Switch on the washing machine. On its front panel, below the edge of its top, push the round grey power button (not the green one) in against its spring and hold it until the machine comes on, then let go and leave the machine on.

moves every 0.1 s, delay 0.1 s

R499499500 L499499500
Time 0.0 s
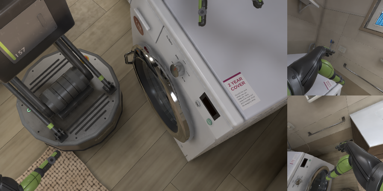C572 R458663256566556550545525414096t515488623i521606624m504606625r487607622l472604602e366689246 L543635340531542414406530481096t515512623i521394624m504394625r487393622l472396602e522679425

Rt507504501i500503499m500501500
Rt537527501i501509496m500509499r500504499
Rt557557487i503525486m500522495r499513495l497504497
Rt549581466i505530479m500538483r497528485l494509493
Rt509586453i504527478m500535479r496530480l490516486
Rt485559465r496520484l491516485
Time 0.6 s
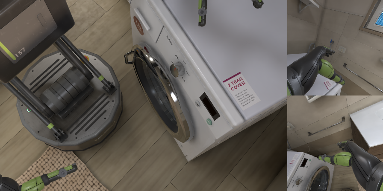C572 R458663256566556550545525414072t574542611i524628613m504631619r486622616l469607601e366689246 L543635340531542414406530481096t515512623i521394624m504394625r487393622l472396602e522679425

Rt479529483i501505495m501508492r498509492l495507492
Rt489509496i501503497m501500500l498502497
Rt494498506i502494505m500470520r500489509l499499501
Rt491489513i503484512m500415516r503442522l502475513
Rt484483516i502475517m501395473r506403494l511434505
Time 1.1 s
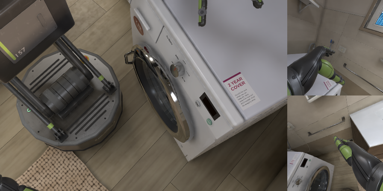C572 R458663256566556550545525414026t558600578i527638603m504644611r483640603l462617592e366689246 L543635340531542414406530481096t515512623i521394624m504394625r487393622l472396602e522679425

Rt478484511m501426443r507414451l516423471
Rt483491504r502457440l511452450
Rt491495501i500493503l507487461
Rt498497499m500500493
Rt500496501i500497501m500501495r500501497l501501496
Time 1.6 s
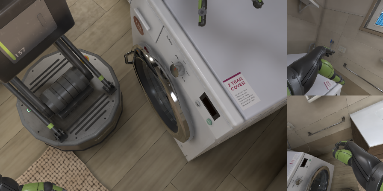C572 R458663256566556550545525414000t533582594i529613620m505539569r490537562l478537559e366689246 L543635340531542414406530481096t515512623i521394624m504394625r487393622l472396602e522679425

R502502504
R504507509500499499500t500498501m500501498
R509514516500498497500
R514521523501497496500
R517526529501497495500
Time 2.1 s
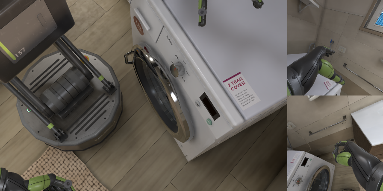C572 R461667260566555551546524415000t533578595i529610621m505540564r490538559l478538555e366692247 L543635340531542414406530481096t515512623i521394624m504394625r487393622l472396602e522679425

R519529532501497495500
R521530533501496495500
R522530533501496495500e513530517
R522530533501496495500e514531519
R522529532501496495500
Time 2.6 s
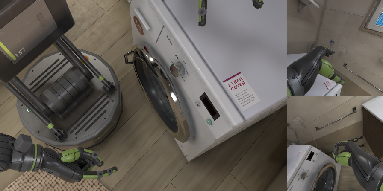C572 R472683277567548557554521418000t533578595i529610621m505540564r490538559l478538555e371706254 L543635340531542414406530481096t515512623i521394624m504394625r487393622l472396602e522679425

R523529531501497495500
R524529531501497494500
R525529531502496494500
R525528531501496495500
R526527530501497495500 L499499500
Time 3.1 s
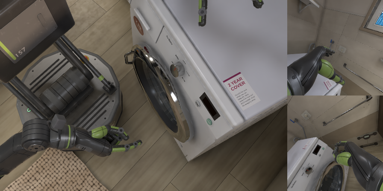C572 R486699295567540563562517423000t533578595i529610621m505540564r490538559l478538555e378721266 L543635340531542414406529481096t515512623i521394624m504394625r487393622l472396602e522679425

R528527530501497495500
R529526529501497495500
R531525528501497495500
R530521524501497495500e518511525
R526516519501497496500e517507521
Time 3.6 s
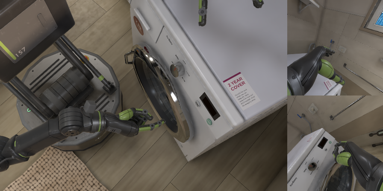C572 R503714312566533568568512428000t533578595i529610621m505540564r490538559l478538555e387731280 L544635340531542414406529481096t515512623i521394624m504394625r487393622l472396602e522679425

R519511513501498497500e514504513
R513506508
R507502503500500499500
R502500501
hold
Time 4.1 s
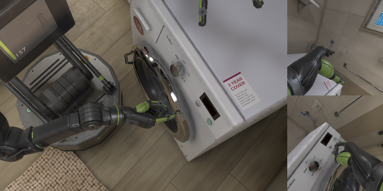C572 R513720319565529570571509430000t533578595i529610621m505540564r490538559l478538555e394733287 L544635340531542414406529481096t515512623i521394624m504394625r487393622l472396602e522679424

hold
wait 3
R499498499
hold
R499498499
hold
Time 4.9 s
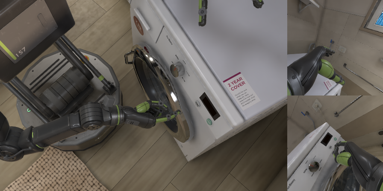C572 R513720319565529570571509430000t533578595i529610621m505540564r490538559l478538555e394733287 L544635340531542414406529481096t515512623i521394624m504394625r487393622l472396602e522679424

hold
R505501503
R512504506
R519506509
R522507510
R521506510
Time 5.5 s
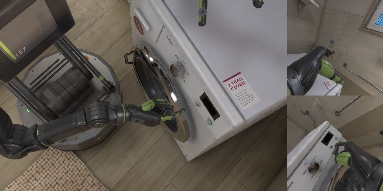C572 R518722321565529570571509430000t533578595i529610621m505540564r490538559l478538555e398733289 L544635340531542414406530481096t515512623i521394624m504394625r487393622l472396602e522679424

R517505508
R513504507
R509503506
R507501504
R505501503
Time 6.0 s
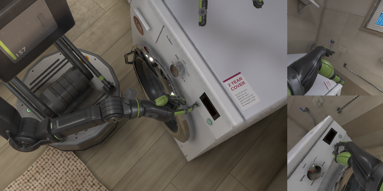C572 R527725326565529570571509430000t533578595i529610621m505540564r490538559l478538555e406731294 L544635340531542414406529481096t515512623i521394624m504394625r487393622l472396602e522679424

hold
R503501503
Ri501502499
Ri501503499
R501500503
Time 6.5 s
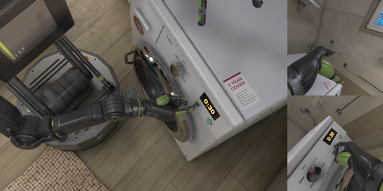C572 R528725325566529569570508429000t533578595i528607622m505540564r490538559l478538555e407732296 L543634340531541414406530481096t515512623i521394624m504394625r487393622l472396602e522679425

R496498500i501504499
R488496494
R476492487
R466488481i500499500
R461486478 L497498499
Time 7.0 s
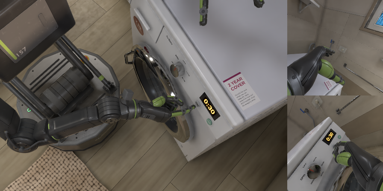C572 R523723323565529570571509430000t533578595i529611621m505540564r490538559l478538555e402732292 L544635341531542414406529481096t515512623i521394624m504394625r487393622l472396602e522679425

R459485477
R461486479
R466488482
R474491486
R483494490
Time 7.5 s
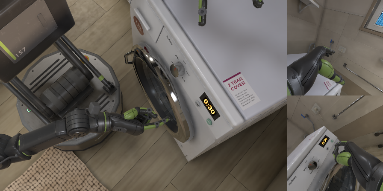C572 R503716312565529570571509430000t533578595i529610621m505540564r490538559l478538555e384731280 L543635340531542414406530481096t515512623i521394624m504394625r487393622l472396602e522679425

R491497495
hold
hold
hold
hold
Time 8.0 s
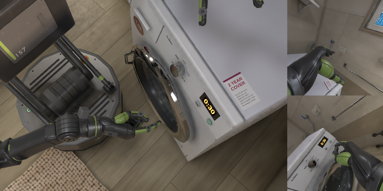C572 R498715309565529570571509430000t533578595i529610621m505540564r490538559l478538555e380730277 L544635341531542414406529481096t515512623i521394624m504394625r487393622l472396602e522679425

hold
hold
hold
hold
hold
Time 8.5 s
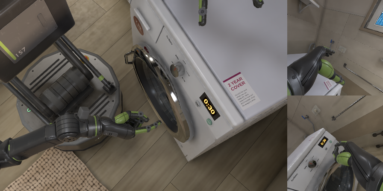C572 R498715309565529570571509430000t533578595i529610621m505540564r490538559l478538555e380730277 L544635340531542414406530481096t515512623i521394624m504394625r487393622l472396602e522679425

done
